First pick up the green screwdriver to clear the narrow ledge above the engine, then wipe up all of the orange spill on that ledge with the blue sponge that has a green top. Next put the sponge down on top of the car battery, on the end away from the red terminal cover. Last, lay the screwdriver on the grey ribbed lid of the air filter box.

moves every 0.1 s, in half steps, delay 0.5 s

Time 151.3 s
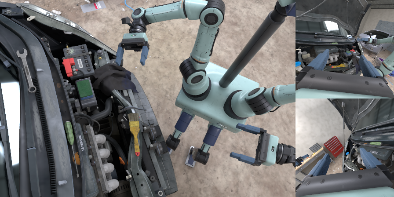C562 R504710395483507402409537518094e582679438 L594703318406510533532491594094e685685364

hold
R500494500 L500494500
R500482500e505488517 L500482500e496482501
R500462500e510474526 L500462500e496462501
R498442498e511460532 L498442498e493444503
R499432496e511452530 L499430496e496436501
R499430496e508448522 L499428496e496434501
R498432498e507446517 L500430498e496432499
R500436500e502446511 L500436500e496432499
R498440500e503446509 L498440500e496432499
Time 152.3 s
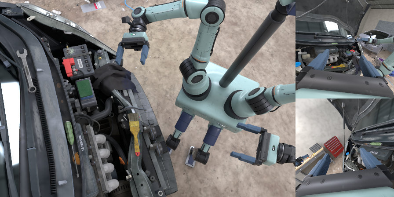C562 R504707395483507402409537518094e583676441 L594700318406510532532491594094e685681364

R500446500e501448506 L498448500e496432499
R502460500e497452504 L500462502e496436497
R502478502e499468504 L502480502e498454500
hold
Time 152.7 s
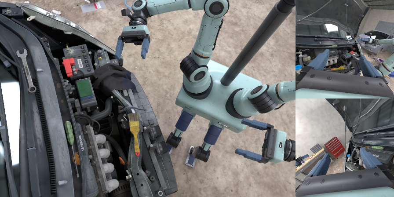C562 R504698394483507402409537518094e584670443 L594691318406510532532491594094e684674364

hold
hold
hold
R500498500
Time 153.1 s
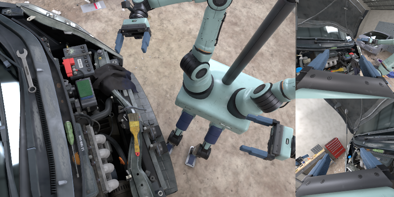C562 R504688394483507402409537518094e584661444 L594681318406510532532491594094e684661364

hold
R495504493502498502495
R486520477509496508500
R470542452518492515490
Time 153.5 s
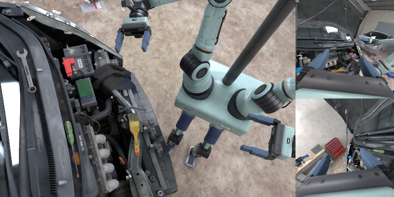C562 R504688395483507402409537518094e584660445 L595681318406510532532491594094e684660364

R455564423529488521500
R442580404536486527493
R437588397539484531500
R435590397541484534494
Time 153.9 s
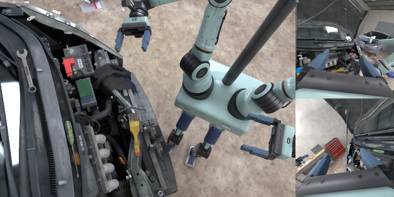C562 R503689394483507402409536518089e583660445 L594681318406510533532491594094e684660364

R435590397541484534500
R435590397541484534493
R435588399541484532500 L500500500
R434588401541484534494
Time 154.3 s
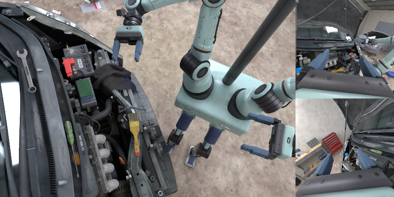C562 R497698383488519403404524517075e572658441 L594681318406510532532491594094e684660364

R434588401541484534500
R434588401541484534493
R432588401541484534500
R430588400541484534494
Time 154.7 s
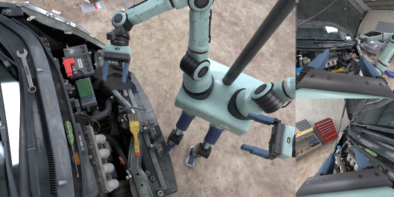C562 R487711368491538408401503511062e558658432 L594681318406510532532491594094e684660364

R428590400541484534500
R424590403541484534497
R418592412541486534500
R411588427539486531500
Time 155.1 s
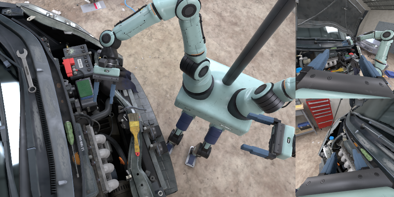C562 R477725353491555417401485501049e545661421 L594681318406510532532491594094e684660364

R414580448536488529500
R425566466528490523500
R448544483520494516500
hold
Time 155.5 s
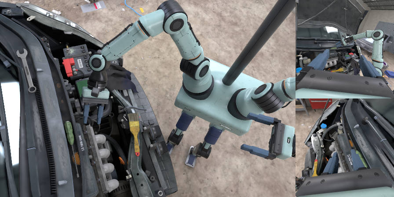C562 R468737340488568428405471489040e537665411 L594681318406510532532491594094e684660364

hold
hold
hold
R494506497500498500469
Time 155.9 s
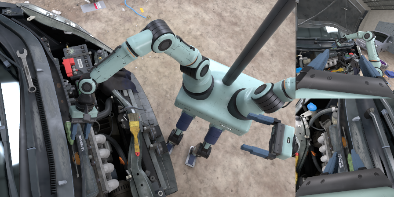C562 R456749330481578441412460475040e527673397 L594681318406510532532491594094e684660364

R491514492
R489526484
R488536478
R488542474
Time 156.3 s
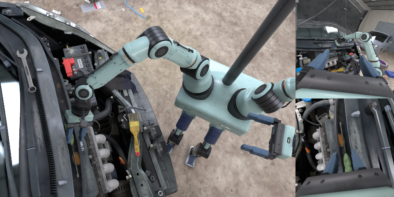C562 R452752329479580444414458472040e525676394 L594681318406510532532491594094e684660364

R488540474
R492532478
R493520484
hold
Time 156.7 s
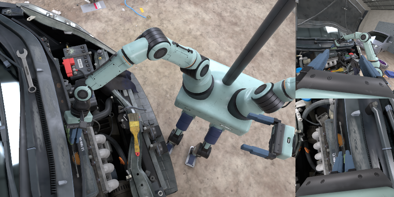C562 R451755327480580444414458471009e523678392 L594681318406510532532491594094e684660364

R497514491500500500495
hold
hold
hold
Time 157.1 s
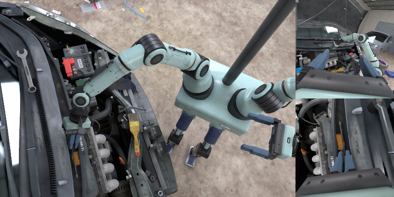C562 R450759324479580444414458472009e521681389 L595681318406510532532491594094e684660364

hold
hold
R503508496
R504502499
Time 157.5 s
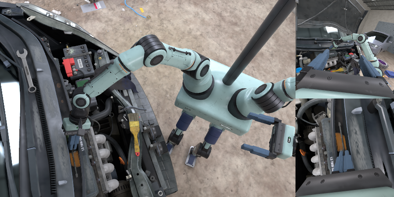C562 R449760323479580444414457472005e521681389 L595681318406510532532491594094e684660364

R506502499
R509500497502500498510
R509502494505500497504
R502502488509504495500
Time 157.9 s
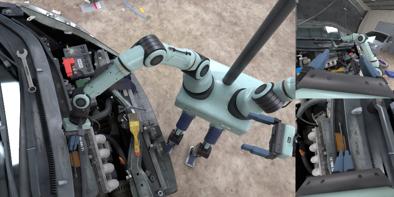C562 R449760323478580444414457472005e521681389 L595681318406510532532491594094e684660364

R500508488513504494500
R495510491513504494500
R497510493
R497506495506502499500
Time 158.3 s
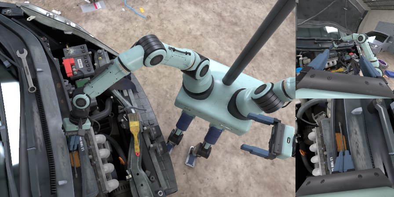C562 R450760323479580444414458472011e522681389 L594681318406510533532491594094e684660364

hold
hold
hold
hold
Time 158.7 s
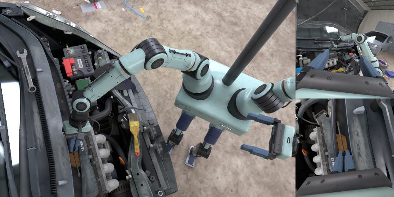C562 R450761322480584449412462471008e522683385 L594681318406510533532491594094e684660364

R498504500498500500492
hold
hold
hold
